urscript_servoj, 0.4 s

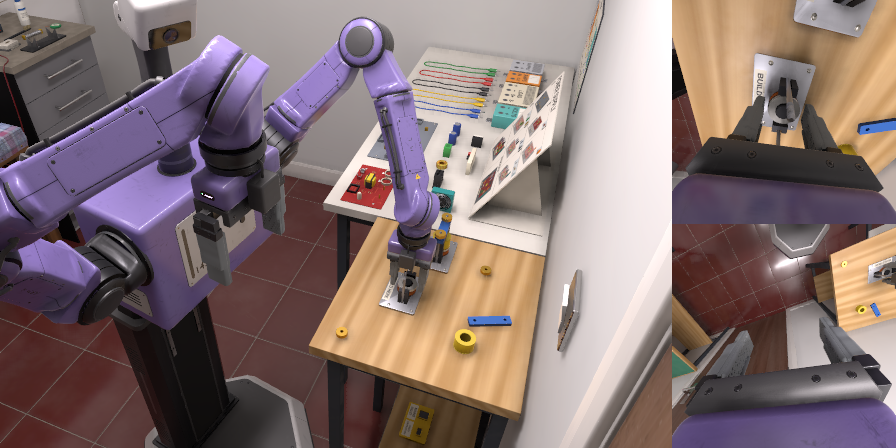R joints 162 36 61 85 27 -151 109, 377 -194 491, 0 0 -100, 0 100 0, 94. L joints 149 27 7 125 -39 -41 -33, 408 268 44, 0 0 -100, 98 17 0, 53. Torso joints 741. Base. Camera 729 -564 941, -40 66 -64, 85 52 0
servoj([2.8337, 0.6242, 1.0685, 1.4826, 0.4739, -2.6418, 1.9019]) # right
rq_move(0) # right
servoj([2.6065, 0.4639, 0.1137, 2.1789, -0.6882, -0.7088, -0.5833]) # left
rq_move(112) # left
set_torso([0.741])
set_base([0.000, 0.000, 0.0000])

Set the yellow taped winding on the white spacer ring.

servoj([2.8350, 0.6249, 1.0684, 1.4841, 0.4743, -2.6416, 1.9025]) # right
servoj([2.6590, 0.4769, 0.1154, 2.1900, -0.6505, -0.7591, -0.5886]) # left
rq_move(111) # left
set_base([0.000, 0.000, 0.0001])
